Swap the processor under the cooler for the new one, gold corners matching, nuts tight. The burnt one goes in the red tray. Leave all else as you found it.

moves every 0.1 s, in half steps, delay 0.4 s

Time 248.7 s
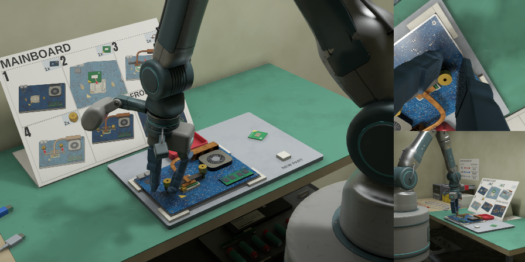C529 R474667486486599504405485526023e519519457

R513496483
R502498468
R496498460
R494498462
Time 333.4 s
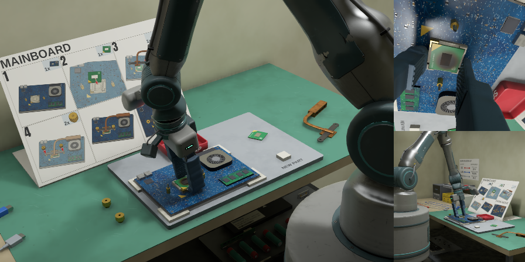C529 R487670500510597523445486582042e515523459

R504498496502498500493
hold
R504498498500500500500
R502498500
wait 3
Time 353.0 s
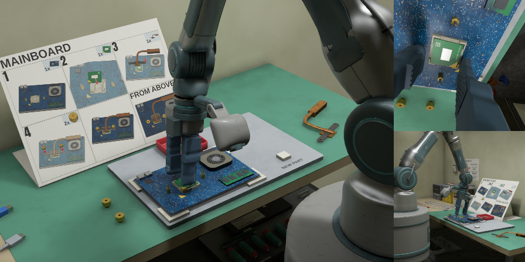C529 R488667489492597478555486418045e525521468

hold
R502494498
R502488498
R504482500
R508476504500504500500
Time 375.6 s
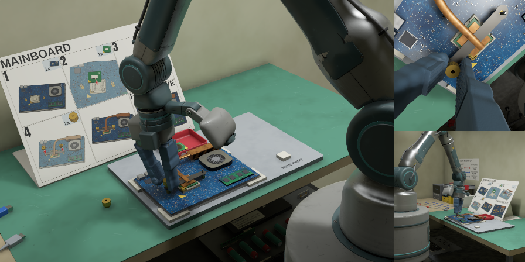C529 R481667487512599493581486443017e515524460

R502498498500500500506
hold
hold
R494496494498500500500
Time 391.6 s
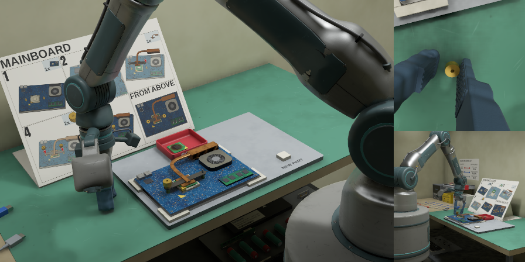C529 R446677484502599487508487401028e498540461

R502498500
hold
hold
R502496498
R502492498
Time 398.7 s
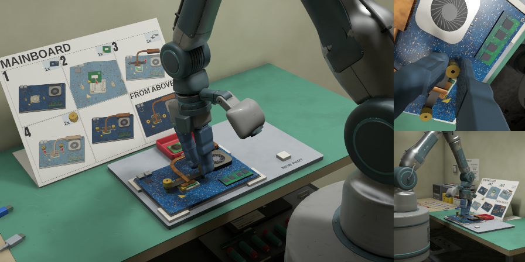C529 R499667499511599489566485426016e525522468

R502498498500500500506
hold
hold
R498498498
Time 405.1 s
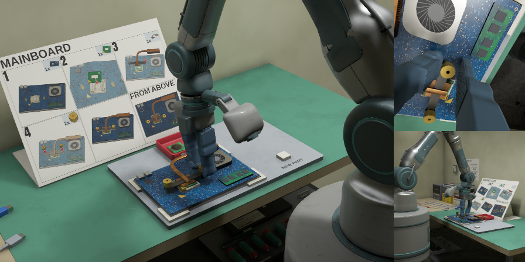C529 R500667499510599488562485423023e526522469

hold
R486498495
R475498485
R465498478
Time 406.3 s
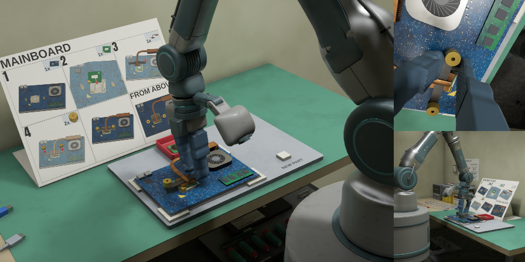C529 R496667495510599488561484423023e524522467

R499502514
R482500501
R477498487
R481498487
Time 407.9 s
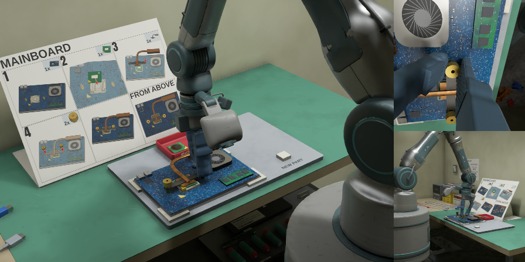C529 R497668498504599485523484404017e526523470

R494498506498626502500
R496498508500626502500
R498498508500616502500
R500500504500576502500
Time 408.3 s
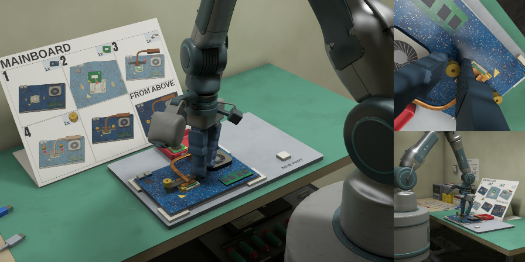C529 R495668499491599488439485422017e529521470

R500500500500530502500
hold
R500500500500500500500
hold
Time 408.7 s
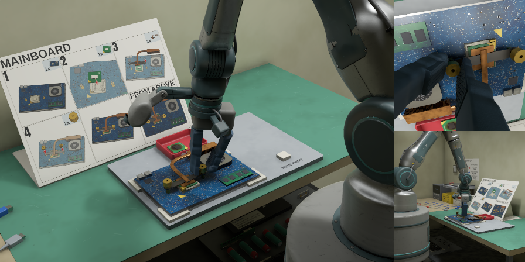C529 R494668501485599498401485493017e531519468

hold
hold
R500498500500500500511
hold
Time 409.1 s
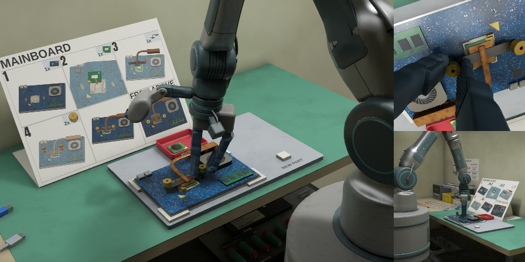C529 R494668501485599499401485499016e531519468

hold
hold
hold
R500496498
R496496498
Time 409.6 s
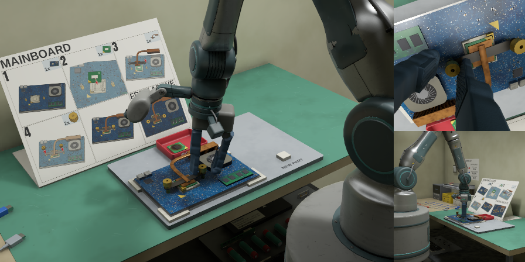C529 R494668501485599499401485500027e531519468

hold
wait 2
R502490498
R502480498
R502466498
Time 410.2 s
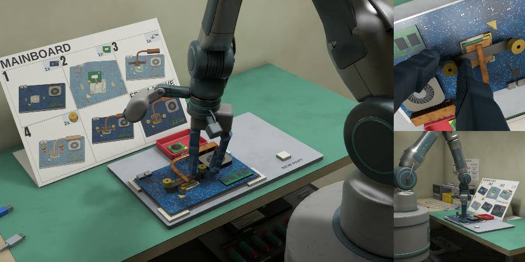C529 R493668501485599499401485500027e530519467

R504454498500500500506
R506444496
R510438491500498496517
R519434479500498490500
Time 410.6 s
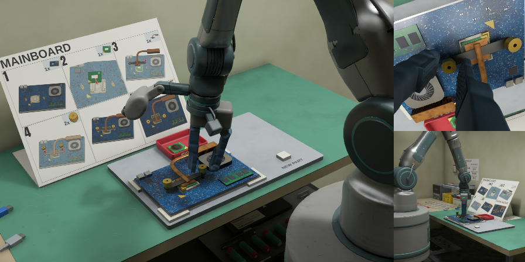C529 R493665501485599499401485500027e531518466

R527430471501500486512
R534430466501500484500
R536434466499500484505
R529448471499500486500
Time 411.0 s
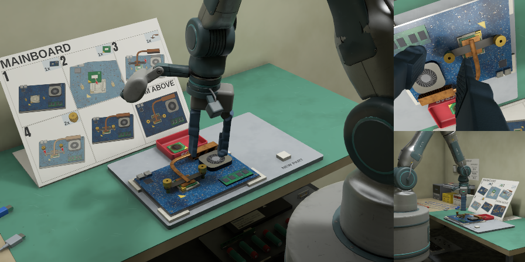C529 R494654499486599499401486499044e536512460

R519464479498500490500
R509482488
hold
R504498498500500500500
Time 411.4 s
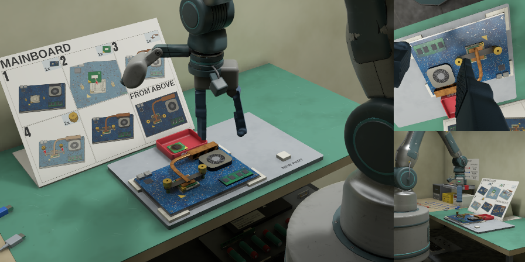C529 R501641493497600500400497499061e544505448

hold
R502498498
hold
hold
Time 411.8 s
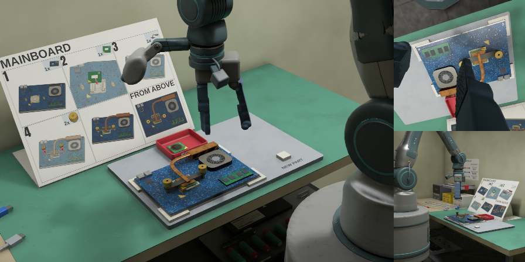C529 R502638491500600499400500499061e546503444

hold
hold
hold
hold
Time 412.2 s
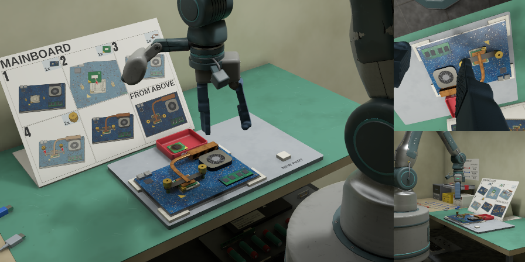C529 R502638491500600500400500499061e546503444

hold
hold
hold
hold
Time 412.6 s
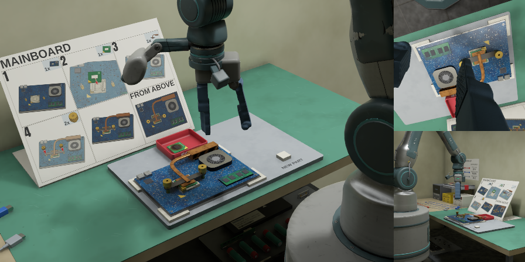C529 R502638491500600500400500499061e546503444

hold
hold
hold
hold
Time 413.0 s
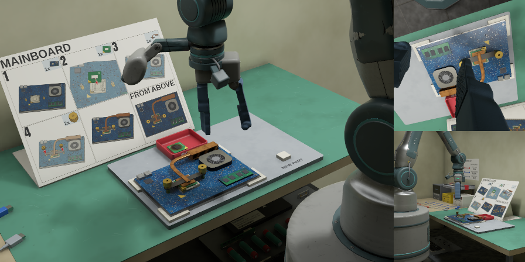C529 R502638491500600500400500499061e546503444

done
